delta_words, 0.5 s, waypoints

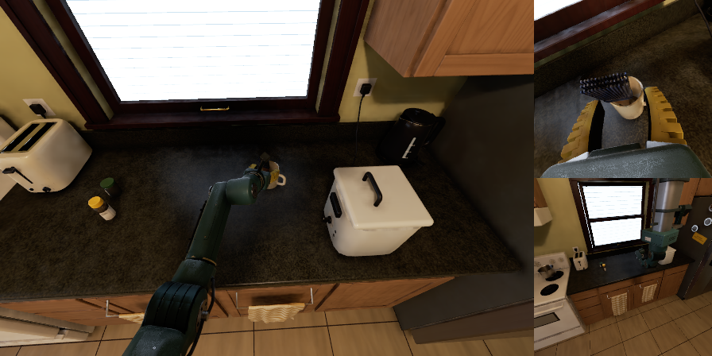R -6 580 542, 25 52 82, 96 0 -29, 65. Base. Camera 702, 0 75 66, 100 0 0

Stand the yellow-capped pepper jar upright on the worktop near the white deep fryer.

R left 45 up 40 near 74 tipnear 2 ccw 2 close 1 B500500500
